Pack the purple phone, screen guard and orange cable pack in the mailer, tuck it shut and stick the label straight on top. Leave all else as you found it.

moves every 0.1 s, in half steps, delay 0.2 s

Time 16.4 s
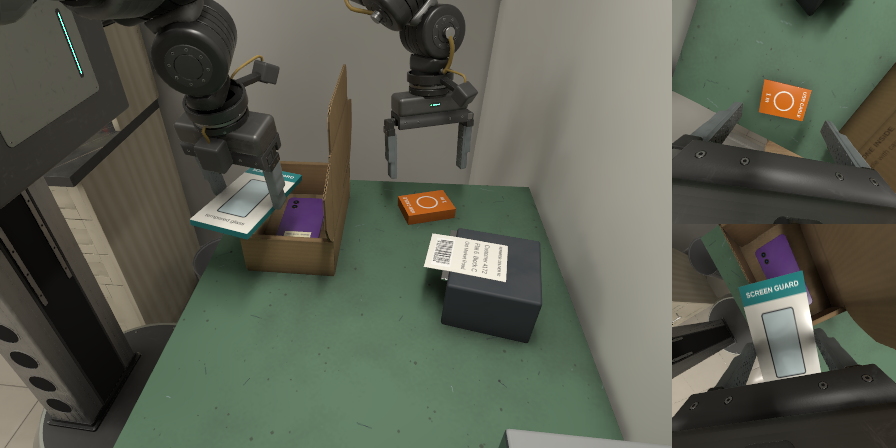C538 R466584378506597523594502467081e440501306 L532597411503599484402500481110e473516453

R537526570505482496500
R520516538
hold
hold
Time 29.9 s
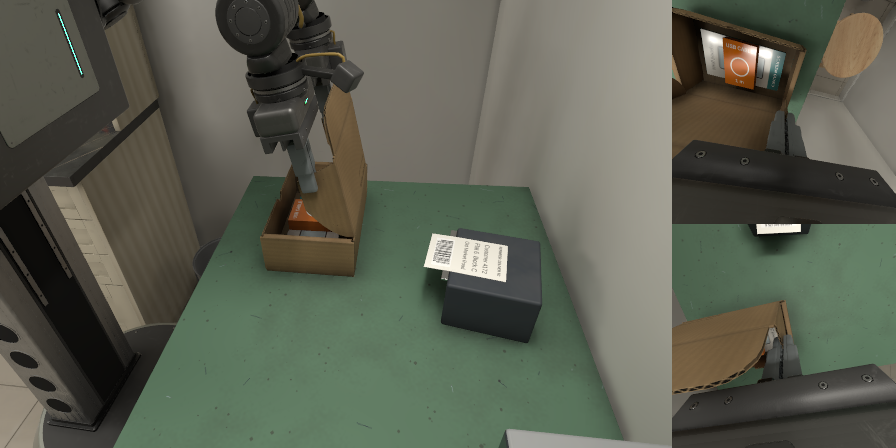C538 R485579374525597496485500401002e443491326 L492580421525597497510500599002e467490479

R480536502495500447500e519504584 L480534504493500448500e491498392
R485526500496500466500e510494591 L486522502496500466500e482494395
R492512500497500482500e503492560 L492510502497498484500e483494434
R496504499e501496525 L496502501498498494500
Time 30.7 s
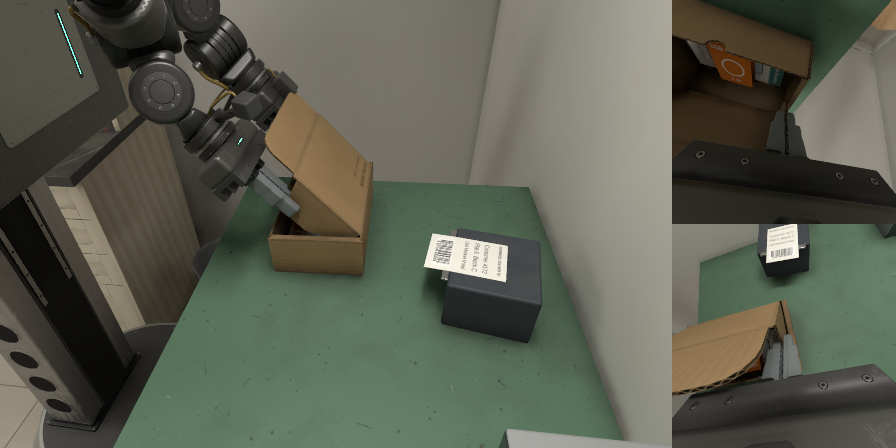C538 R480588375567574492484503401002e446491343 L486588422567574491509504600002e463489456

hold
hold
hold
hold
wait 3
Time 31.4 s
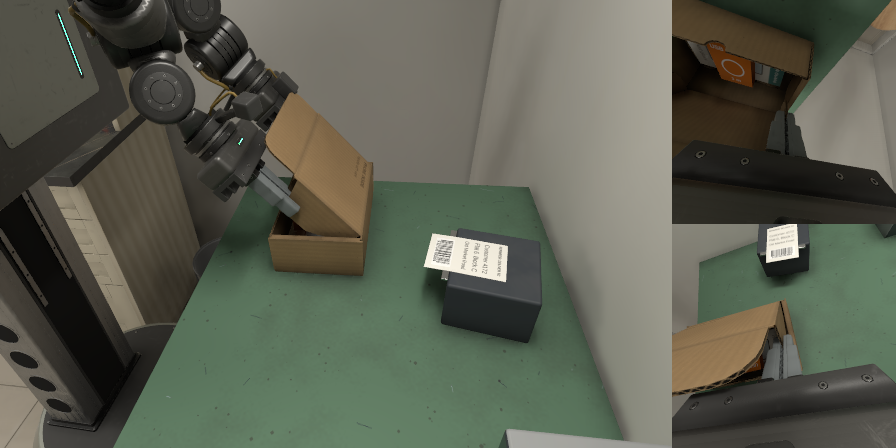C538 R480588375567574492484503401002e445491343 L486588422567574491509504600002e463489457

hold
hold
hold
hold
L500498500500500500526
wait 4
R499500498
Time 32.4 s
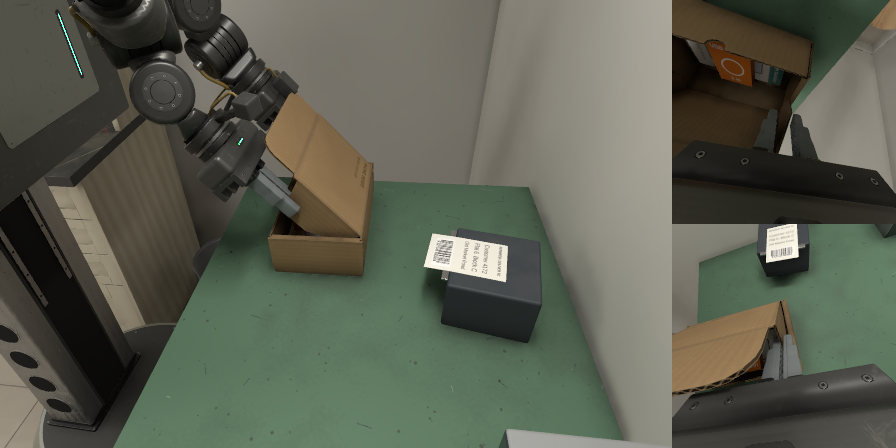C538 R480588375567574491484503401002e446491343 L486588422567574491509504600027e463489457

L486508502503502510500
L463520509507506525500
L453524518508506533500
L460516528505502532500
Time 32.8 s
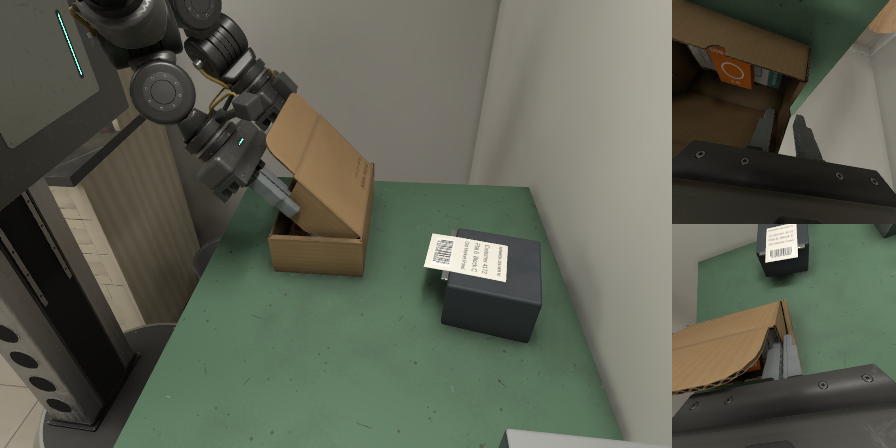C538 R480588374567574491484503401002e446491343 L484589422563577492510503599028e464489458

L479496548499492525500
L498474571493482519500
L513450588489466518500e475466635
L525430593483450522500e457458644
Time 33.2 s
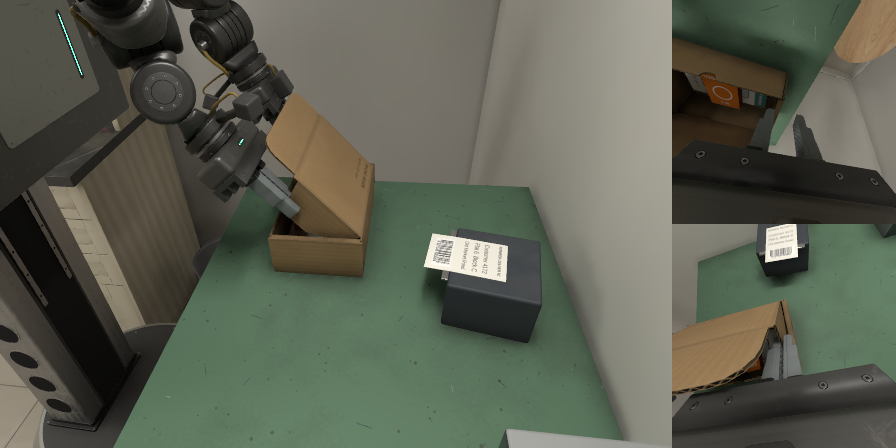C538 R480588374566574491484503401002e446491343 L478591429547588494508503600028e466489471

L537416575482438524540
L547412547483434526540
L556420506484432523540
L563434465483430520540
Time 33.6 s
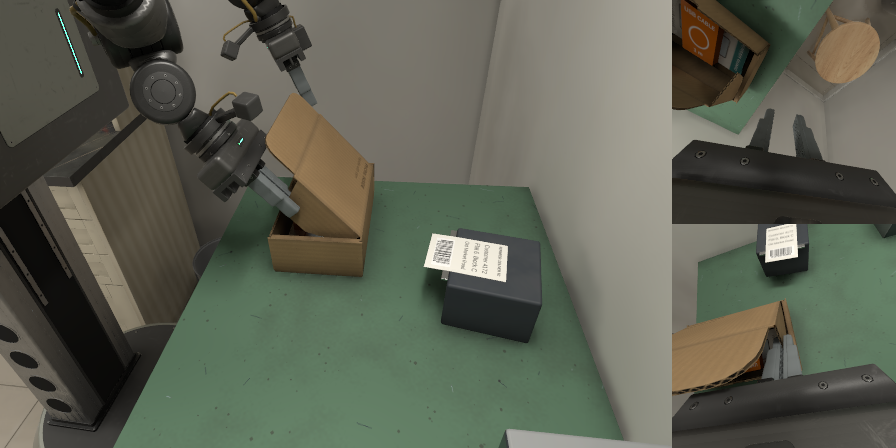C538 R480588374567574491483503401002e446491343 L484577446535594498472513595028e459482498

L560454428484430515531
L552472399483428511500e521500396
L536482381483428507500
L517484372482430503500
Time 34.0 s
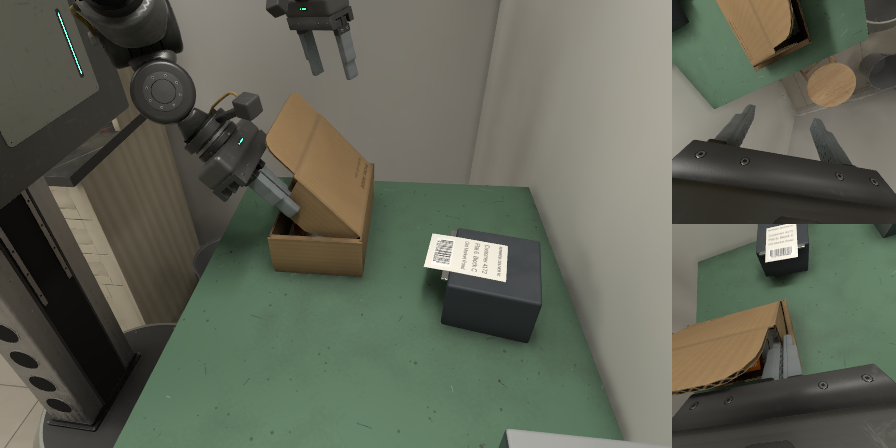C538 R480588374566574491483503401002e446491343 L496564438522598500429516568080e457479495

L489486376482438503500
L463488394487448504500e499502417
L449500427490462503500e487490443
L452514464494478502500e489488476
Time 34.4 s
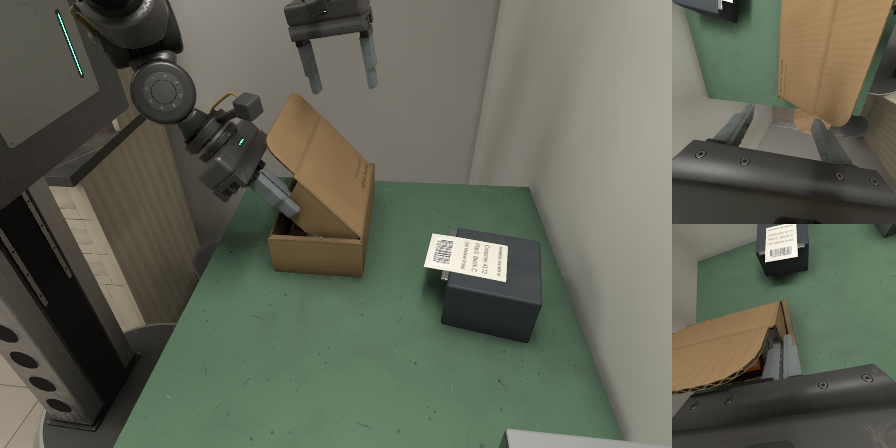C538 R480588374566574491484503401002e446491343 L497562413518598498405518527080e461481473

L464520492
L484512503
R501500502502500499526 L495504504
hold
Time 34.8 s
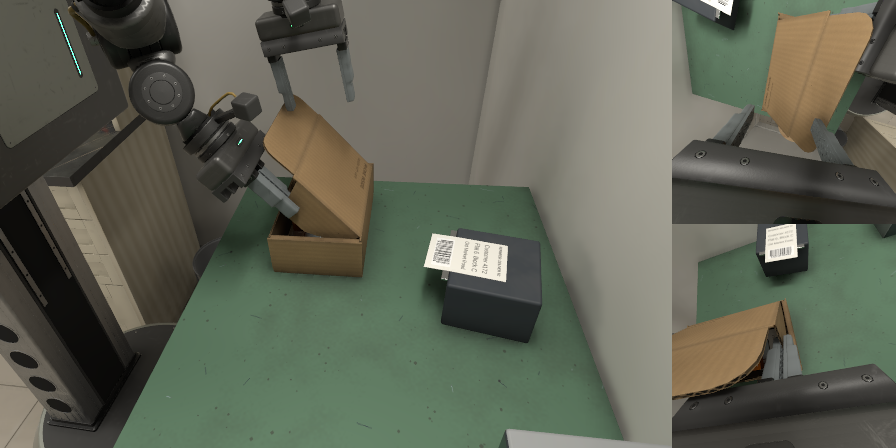C538 R480588374567574491484503401002e446491343 L489564406518598497402518513080e459479465

hold
hold
R500500500
hold
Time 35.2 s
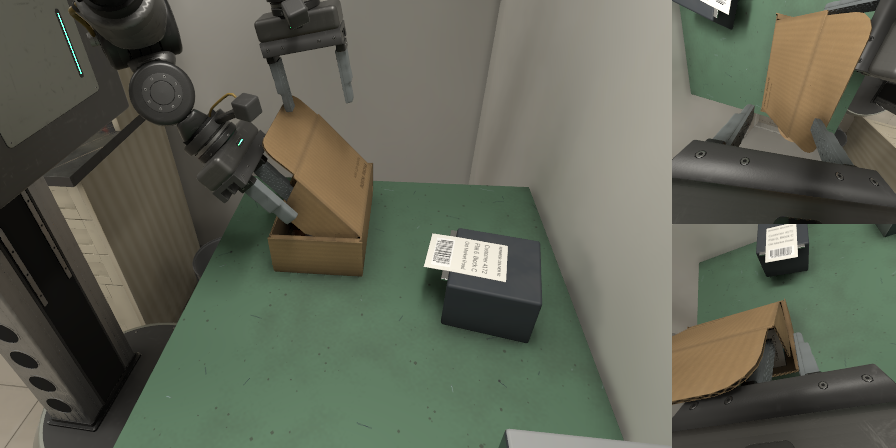C538 R480588374567574492484504401028e446491342 L489564406517598497402518513080e459480466

R486508502499498511500
R458522506500496529500
R445526497501494537500
R452520479501494531500
R472514448504496522500
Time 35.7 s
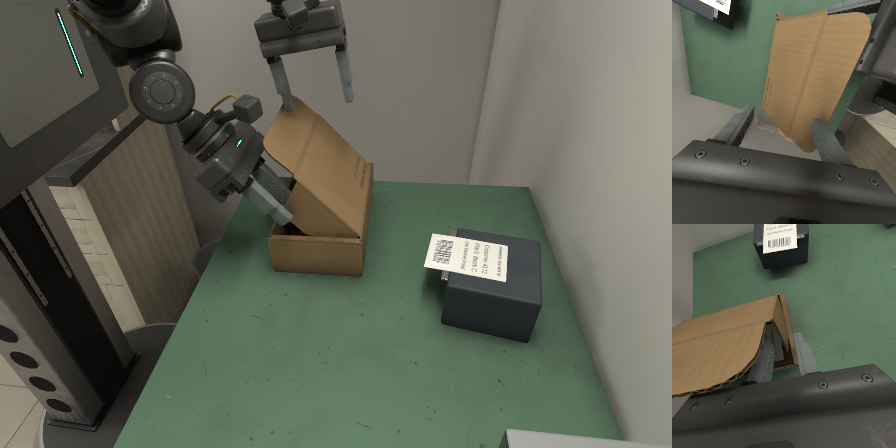C538 R477590375560579492485502401028e446491340 L489564406517598497402518513080e459480466

R491514413509496516500
R519514394515496514540e448540317
R549512392521494515540e431556316
R580502418523494516540e438554360 L489512499
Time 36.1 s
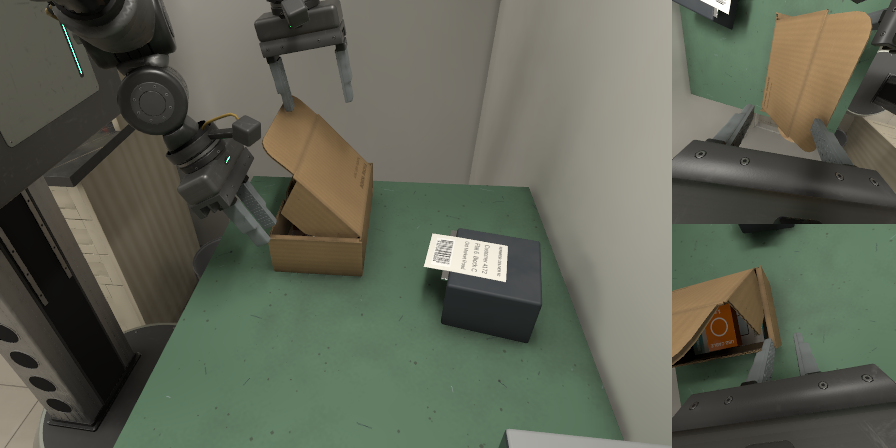C538 R470593366546589496488502401028e443494320 L489564407517598497402518513080e459480466

R604490457523492516540e468540428 L472530504
R617482507523492520540 L459548508
R616482553520492525540 L455558511
R603490588517492530539 L459566510
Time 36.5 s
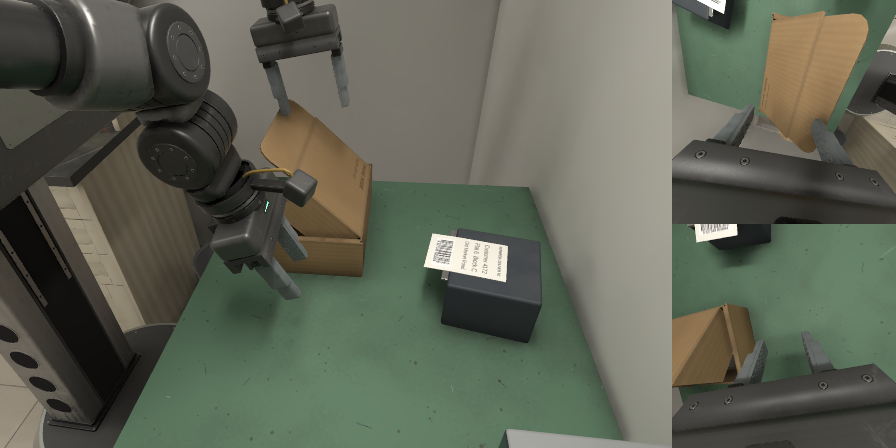C538 R484594348536593512490516402056e432504293 L486566406517598498402518513080e460481467

R585500611514494533500 L464570506
R564512625512496534500 L470572505
R544526629509496531500 L476572505e520538484
R524538618508498527500 L482568503
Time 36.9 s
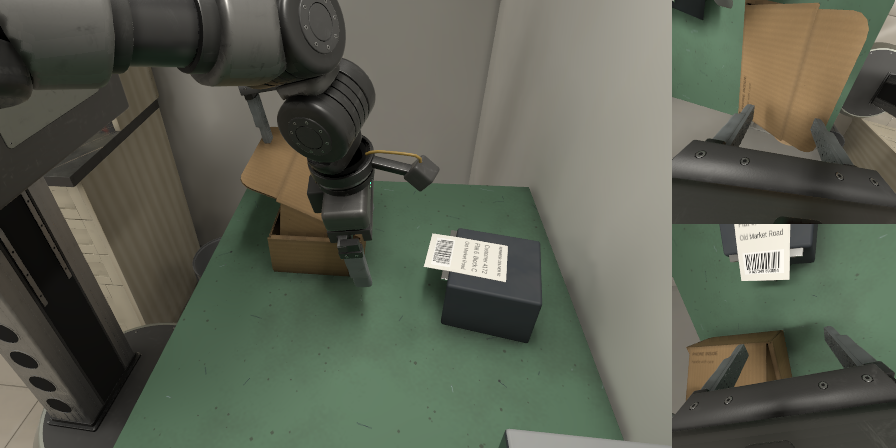C538 R505592363515596525491527404110e445508311 L478579408518598497402518513080e464487466

R503548595506498519500 L488556501
R486546558503500510500 L494538502
R476536526503500503500
R477522507 L498504499
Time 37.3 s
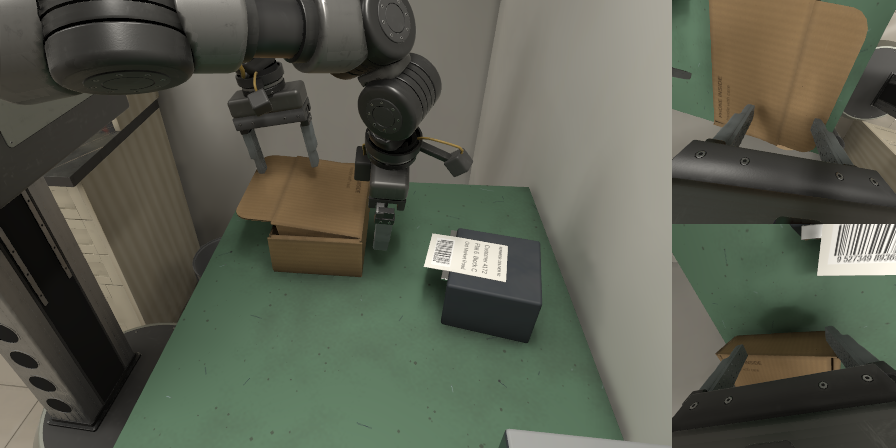C538 R511600387495595531488530405110e455518340 L474592408517598497402517513080e468494463

hold
hold
hold
hold
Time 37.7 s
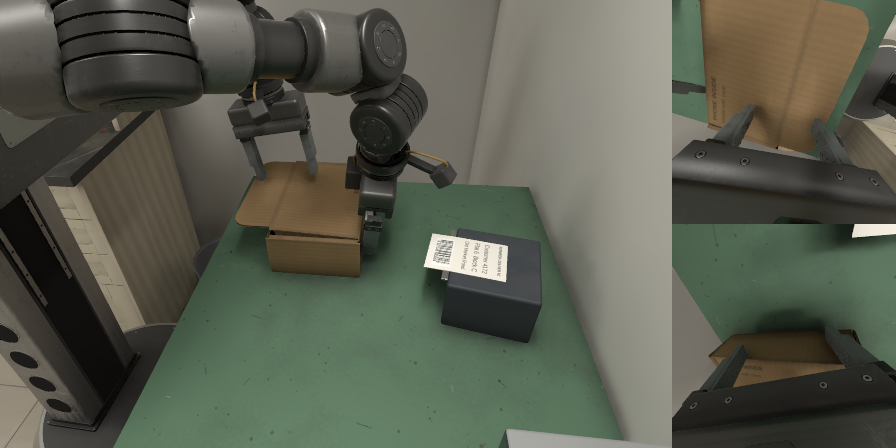C538 R507605390494595532487531406110e456521339 L474594408517598497402517513080e469496463

L500516500501500504500
L499530498
L501530498500500492500
L505520496497500476500
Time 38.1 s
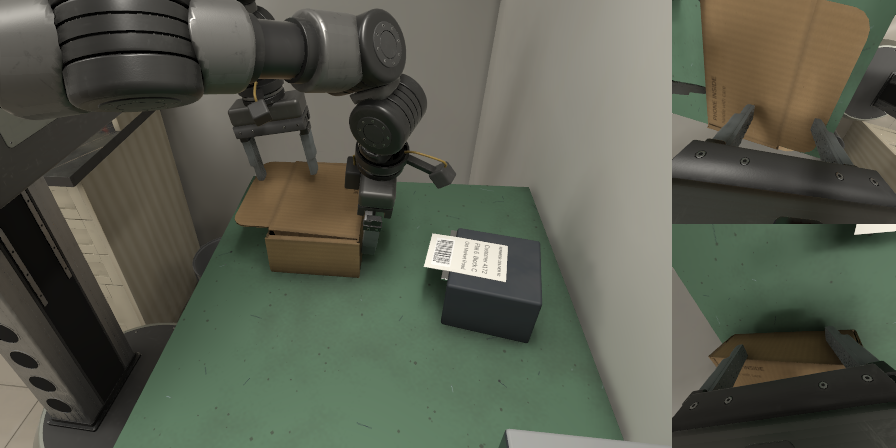C538 R507605390494595532487531406110e456521339 L474595408516599497402516513080e469497463

L507514496495500468500
L512512497495500468500
R500502500 L512510497498500478500
L505506496
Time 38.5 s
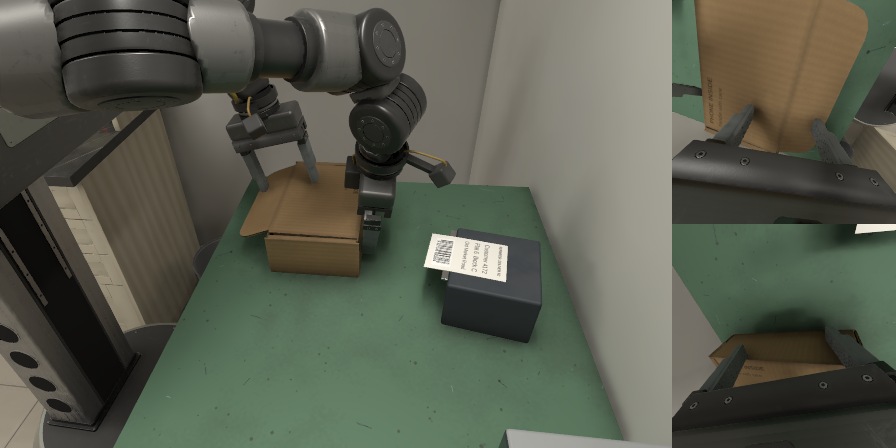C538 R507605390494595532488531406110e456521339 L474599408527596496405527513080e469499459

L489500499498500494500e491490482
L475496501498500492500e487484479
L466492504500500500500
L466488504501500512500
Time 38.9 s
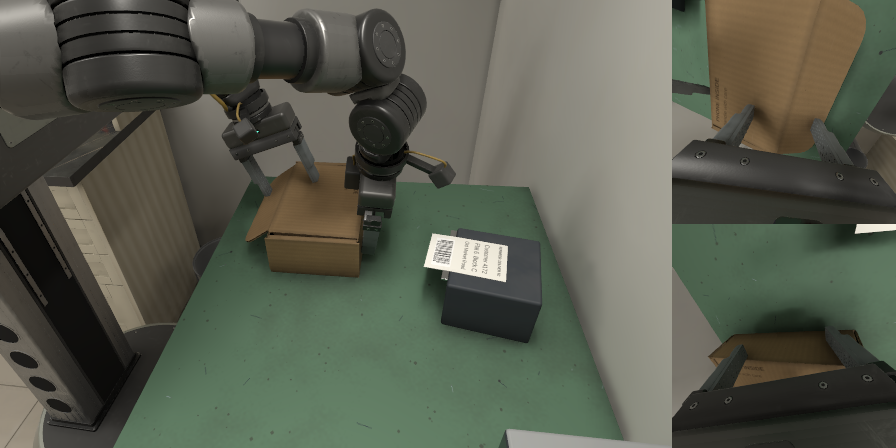C538 R507605390494595532488531406110e456521339 L474600408536593495408536513080e468498456

L476482503502500522500
L488476503503500524500
L500472500503500518500
L508474498501500512500
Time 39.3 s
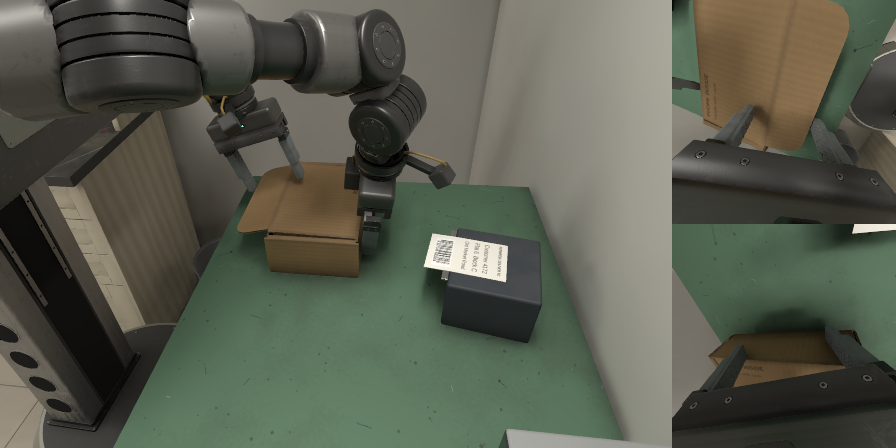C538 R507605390494595532487531406110e456521339 L468598409530595496406530513080e467496457

L507484496
L504494499
hold
hold
